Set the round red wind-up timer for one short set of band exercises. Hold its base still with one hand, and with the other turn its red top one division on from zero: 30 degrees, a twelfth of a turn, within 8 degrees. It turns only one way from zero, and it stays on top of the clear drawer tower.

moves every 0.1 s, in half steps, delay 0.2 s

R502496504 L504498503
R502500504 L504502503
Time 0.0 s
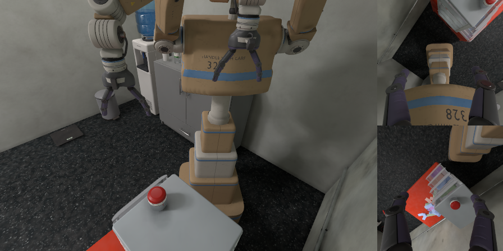C538 R452582377500600500600500501126t500426646i500574647e492490414 L545559396500600500400500499126t500575646i500426647e597487423

R504512503e498516496 L502512504e498514501
R504526503e498532496 L502526504e498528501
R504538503e498544496 L504540503e500540500
R501546502e498548492 L504548503e502546495
R502548504e498548492 L504548503e502546495
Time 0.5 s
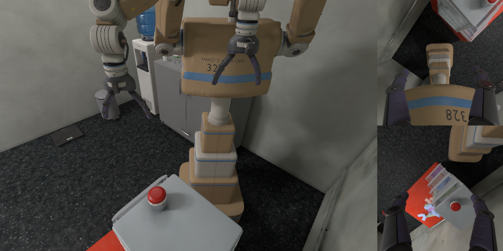C538 R453588377500600500600500501126t500426646i500574647e492495414 L545565396500600500400500499126t500575646i500426647e597492423

R502542504e498544496 L502542504e499542498
R504538503e499544498 L502540504e499544498
R503538501e498544496 L502540504e499544498
R501538502e498544496 L504540503e499544498
R501542502e497546495 L504542503e499544498
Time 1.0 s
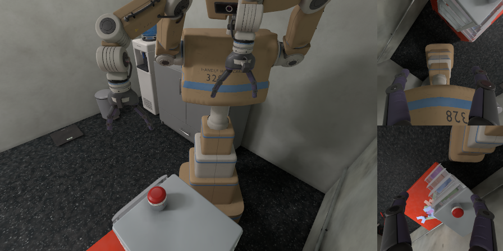C538 R453600377500600500600500501126t500426646i500574647e492507413 L545577396500600500400500499126t500575646i500426647e597503422

R502540504e498544496 L504540503e499544498
R504538503e498542496 L502538504e499542498
R504536503e498542496 L502538504e500542500
R502536504e498544496 L504538503e500542500
R502536504e499544498 L503536501e498542501
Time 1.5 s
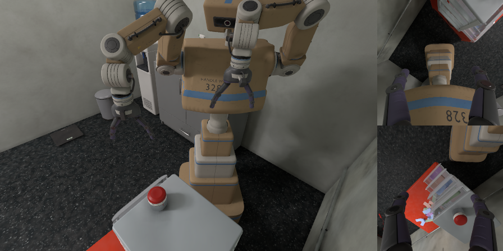C538 R453611377500600500600500501126t500426646i500574647e492518413 L545588396500600500400500499126t500575646i500426647e597514422

R501526502e499536503 L501526502e496538506
Re497522504 L502514504e496522506
R502500504
hold
hold
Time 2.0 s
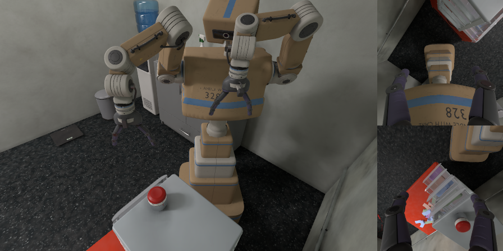C538 R452617377500600500600500501126t500426646i500574647e493525414 L545594396500600500400500499126t500575646i500426647e597521423

hold
R504498498498498501500t500501500i500499500 L502500499498502501500t500499500i500501500
R506496486494488496500t500512500i500488500 L497510490490508507500t500488500i500512500
R512494470487478491500 L492524475481516512500
R518494451479464486500t500511499i500489499 L485538456471524519500t500489500i500511500
R522494437474454484500t500507499i500490499 L481548445462532523500t500493500i500511500
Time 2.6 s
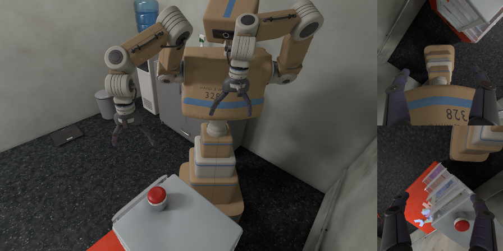C538 R453617375502600497600498506118t500432647i500567647e491525413 L544596394497600496400497503118t500568647i500433647e600521421

R526498431471450483500t500506500i500489500 L477552440458536528500t500494500i500510500
R528502430470450481500t500505500i500495500e449524470 L475554441458536528500t500495500i500504500
R530506434470450481500t500506500i500495500e446534464 L475552441458534528500t500494500i500504500
R530512436470450481500t500501500i500495500 L473552442458534528500t500502500i500506500
R534520438470450479500t500508501i500479499 L470554441458536528500t500491501i500522499
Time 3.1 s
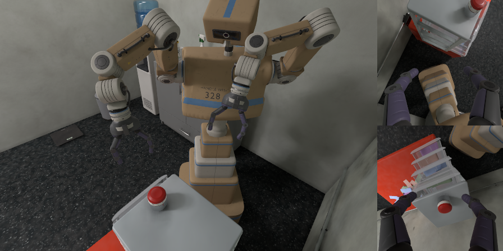C538 R459617357522595480588490547092t500444646i500553647e479529407 L537609379472591469408484535093t500556646i500446647e609528410

R536528442470450479500t500502500i500499500 L470556441458536528500t500498500i500501500
R538538445470450481500t500503500i500498500 L469556442456536529500t500491500i500508500
R538542452471452483500i500509500 L468554445458536528500t500502499i500490500
R537544462477460485500 L464556442458534528500t500502499e535624445
R533544472483472488500 L462556443458534528500e522634455
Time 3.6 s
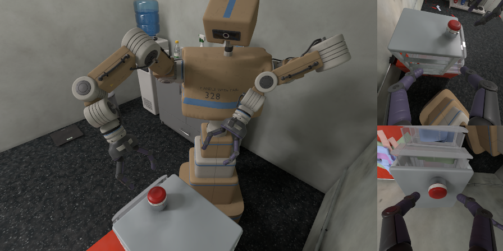C538 R469625341548583473556494583079t500449646i500545647e463544399 L528623363440566454429483568075t500549647i500457647e617548395

R530538483490486494500 L462548452459532525500e507624470
R526532489 L464540460462528523500
R518522496497500499500i500501500 L471526474471522519500
R513514500 L477518485479516513500
R507506501 L488508495488508508500
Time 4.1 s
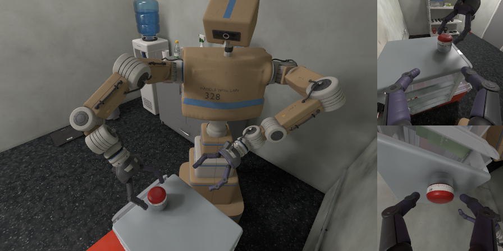C538 R476635335558577474540500592083t500449646i500549646e460555394 L517636350417536457452496588086t500552646i500449647e618576388

R504500503
L501498502
hold
hold
hold
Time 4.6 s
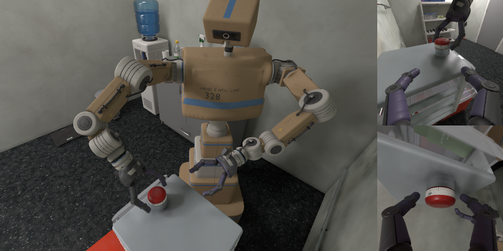C538 R477637334559577474540500591084t500450646i500550647e460556394 L514637348414529459457500590086t500552646i500449647e617580388

hold
R504496504 L504496503
R505494506 L504494504
hold
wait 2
Rt500508500i500491500 L501498502
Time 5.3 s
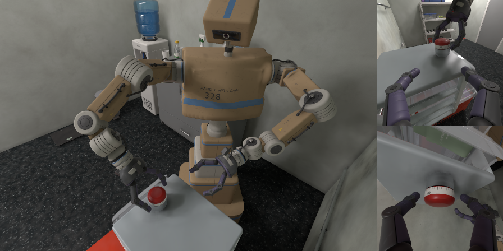C538 R477636335559577474540500591084t500450646i500550647e461555394 L514637348414529459457500590086t500552646i500449647e617580388

Rt500512500i500488500
Ri500488500
Rt500506500i500488500
Rt500509500i500495500
Rt500498500i500495500
Rt500507499i500488498
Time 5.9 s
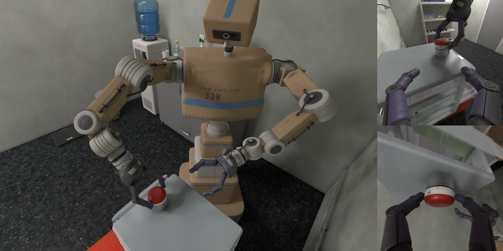C538 R477636335559577474540500591059t500461646i500536647e461555394 L514637348414529459457500590086t500552646i500449647e617580388

Rt500519495i500470491
R502496504t500532490i500457483
Rt500532490i500457483
R503494505t500533489i500455481
R507490505t500532490
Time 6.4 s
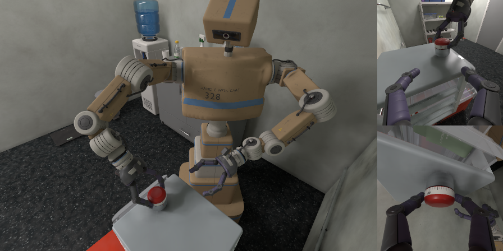C538 R477636335559577474540500591055t500463646i500534646e461555394 L514637348414529459457500590086t500552646i500449647e617580388

R514488506500498500500 L498498501
R522490509500496500500 L484502495
R536492513500496500500 L466508486t500496500i500501500
R554494518500494500500 L449514479t500491500i500509500
R564496520500492500500 L440518474t500494500i500504500
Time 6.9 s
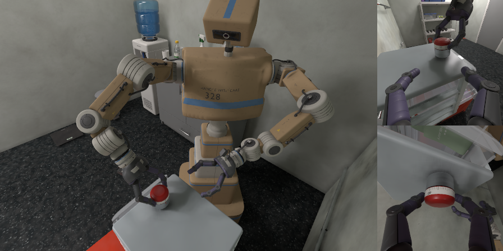C538 R481635336559577475539500592054t500463646i500534646e464553394 L511638346414529459457500590085t500551646i500449647e614582388

R555498517500492500500 L442518473500500500500i500504500
R538500514500494500500 L451514478t500496500i500509499
R521502510 L462510486t500504500i500501500
R507502505 L476506492t500501500i500503500
L489500496t500501500i500498500
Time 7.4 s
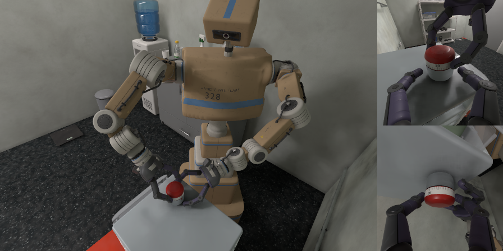C538 R493636339560577478534500594054t500463646i500534646e473551393 L496643340413529460458500591068t500544646i500459646e599592392

Lt500498500
L504496503t500498500
Lt500492500i500509500
Lt500488500i500512500
Lt500488500i500511500
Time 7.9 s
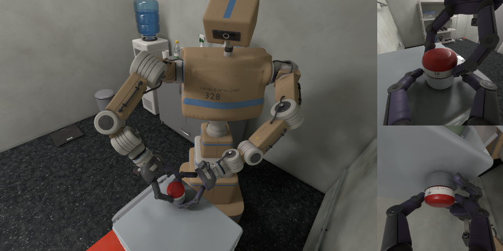C538 R493636339560577478534500594054t500463646i500534646e473551393 L495644339414529459457500590068t500543646i500458647e597593392

Lt500496499i500507499
Lt500485497i500524494
Lt500473492i500540485
Lt500469490i500544482
Lt500467489i500545481
hold
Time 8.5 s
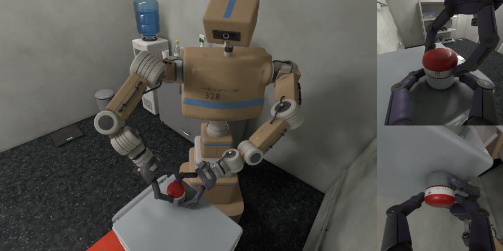C538 R493636339561577478534500594054t500464646i500535646e473551393 L495644339413529459457500590054t500536645i500465646e597593392

Lt500468490
hold
hold
hold
L504494504
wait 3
R502496504500512500500
R503496505500522500500
R503496505498530501500e542486504
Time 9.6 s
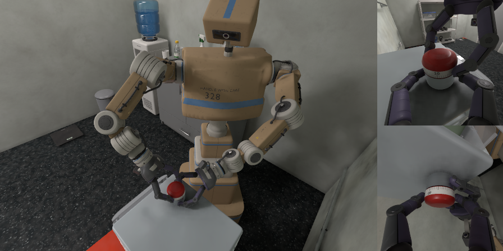C538 R493636339560577477536500593055t500464646i500535646e473551393 L495644339414529459457500590054t500536645i500465646e597593392

R503496505498536501500
R503496505501538502500e555488506
R503498505501538502500
R504498504498538501500e558498509
R504496503498538501500
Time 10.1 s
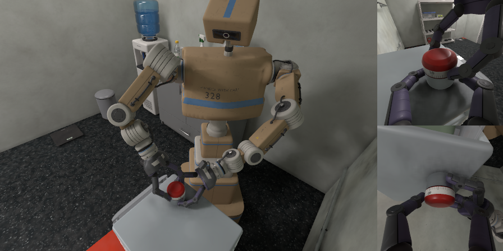C538 R493636340550577460562500578055t500464646i500535646e486546396 L495643339413529460458500591054t500536645i500465646e597593393

R504496503500530500500
R502496504500522500500
hold
hold
R501496502499502503500
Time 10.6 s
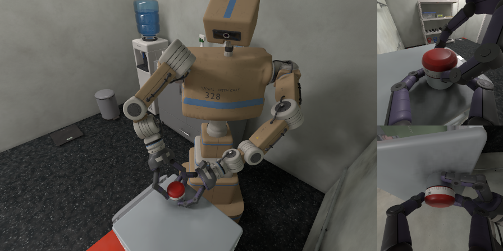C538 R493636340540577449579500562055t500464646i500535646e496544398 L495643339413529460458500591054t500536645i500465646e597593393

hold
hold
R501496502500500500500 Lt500476493i500536488
Lt500491499i500513498
Lt500501500i500499500
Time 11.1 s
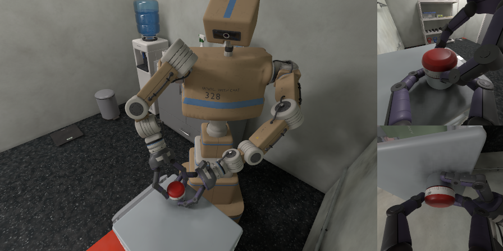C538 R493636340539577449579500561055t500464646i500535646e497544399 L495643339413529459458500591054t500536645i500465646e597593392

Lt500503500i500497500
Lt500505500i500496500
Lt500506500i500494500
hold
Lt500502500i500497500
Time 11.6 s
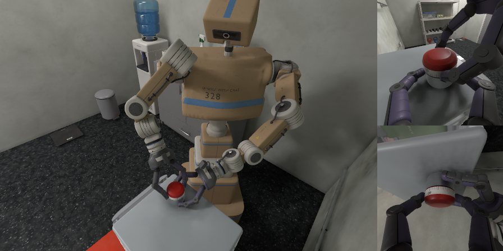C538 R493636340539577449579500561054t500464646i500535646e496544399 L495643339414529459457500590065t500542646i500460647e597593392

L506496504t500505500i500494500
R498492501 L521488512t500511500i500488500
R493488499 L541480520i500489500
R483488497500502500500 L554474527
R473492496500504500500 L558472531
